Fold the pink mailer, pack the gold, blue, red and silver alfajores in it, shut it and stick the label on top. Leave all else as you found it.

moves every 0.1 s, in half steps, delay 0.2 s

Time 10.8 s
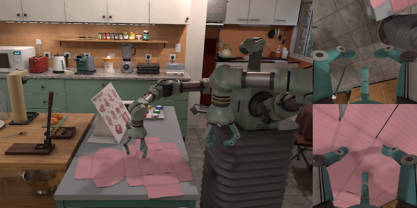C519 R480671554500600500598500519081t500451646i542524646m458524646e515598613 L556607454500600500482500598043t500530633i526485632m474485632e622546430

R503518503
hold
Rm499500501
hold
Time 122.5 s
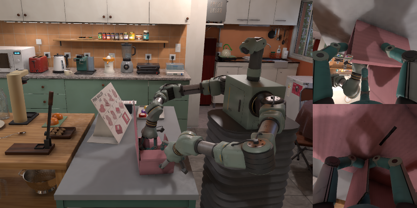C519 R490676569483598496516499401000t500491629i505504630m494504630e520611638 L515657516471567568446547431080t500547647i542475646m460476647e583603429

hold
Li497502500
hold
L502500511486498497500i500500499m507505493
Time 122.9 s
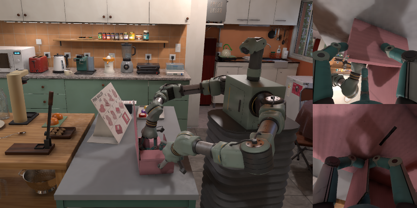C519 R490676569483598496516499401000t500491629i505504630m494504630e520611638 L514657516472567569446548431079t500547647i542476647m460476647e582603429

L507502524463492492500t500495499i494504499m510506495
L510508531447488489500t500483497i479512495m519512496
L506514528444486486500t500488498i486508498m508505502
L502522517448486485500t500490497m505503500
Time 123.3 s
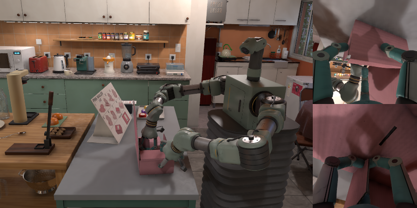C519 R490676569483598497515499401000t500491629i505504630m494504630e520611638 L515658518473575560449542425070t500546646i540477646m467481642e579601431

L501526513450488483500t500494497i496502500m499499499
L502532511452490484500i497503500m500500498
L504534509452492487500t500496498i496504499m502501498
L505532505455492492500t500496498i494505498m504503497
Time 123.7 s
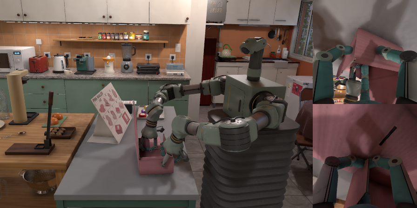C519 R490676569483598496516499401000t500491629i505504630m494504630e520612638 L516661519476590537457524413053t500537644i532481645m474485643e566591440

L508530502460492497500t500495498i493505498m505503498
L507524495463504500500t500495498i494504498m505503498e456472562
L509520488465526501500t500494497i493504497m504503497e466470554
L508516483467546501500i494504496m504503496e477468538
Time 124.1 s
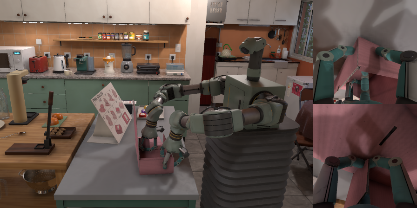C519 R490676569483598496516499401000t500491629i505504630m494504630e520611638 L517666519481597512462504408047t500534642i529483644m476487640e555586452

L508514481472558508500t500495497i493506494m505503494e489474522
L504510482479560514500t500493494i491507488m507503489e498480510
L498506483482556517500t500493489i490507488
L490504488487542512500t500496492i495505491m503501494
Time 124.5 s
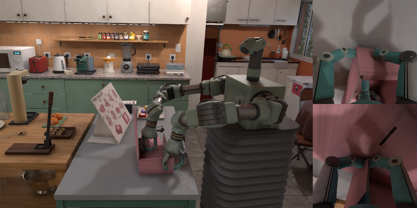C519 R490676569483598496516499401000t500491629i505504630m494504630e520612638 L519670517479598497441484421035t500528639i522485640m481490635e550581459

L483502494492526509500i499503495m498499500
L484500501t500501500i503501498m496498502
Lt500502502i504500500m496497503
L491498504t500503502i503499501m497498502
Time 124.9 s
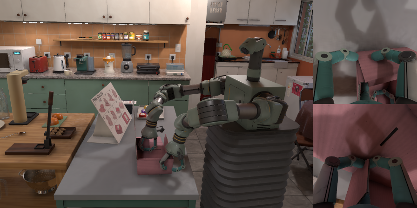C519 R490676569483598496515499401000t500491629i505504630m494504630e520612638 L518671514472596495426475438028t500523630i519487631m483491629e551579459

Li502499501m498498501
Lt500502501m498499501
Li501499500
Lt500502500m498499500
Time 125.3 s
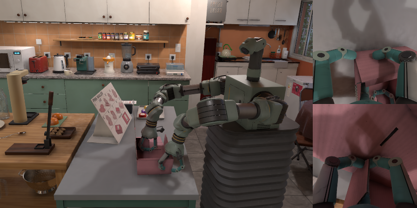C519 R490676569483598496515499401000t500491629i505504630m494504630e520612638 L517671514471596496425474439036t500526632i524486632m479488631e550579459

Lt500501500
Lm499499500
hold
Li500500501
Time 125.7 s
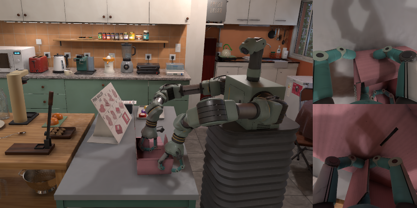C519 R490676569483598496515499401000t500491629i505504630m494504630e520612638 L516671515471596496425474438039t500528632i525485632m477487631e550579459

L498500500t500499500i498500500m503502499
L491500496500504500500t500495498i493503498m508505496
L488500491500508500500t500491496i487506494m513509492
Lt500487493i480511488m518511487
L491500496t500487493i478513485m517510487
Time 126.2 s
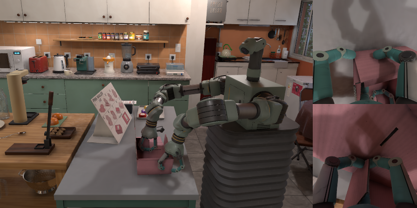C519 R490676569483598496515499401000t500491629i505504630m494504630e520612638 L516671514471596496425475439038t500527632i524484632m479487631e550579459

L494498501500502500500t500490495i481512486m513506491
L493498503t500489496i480512486m513505493
L495498503i480512487m514505493
R507528506 L495500503
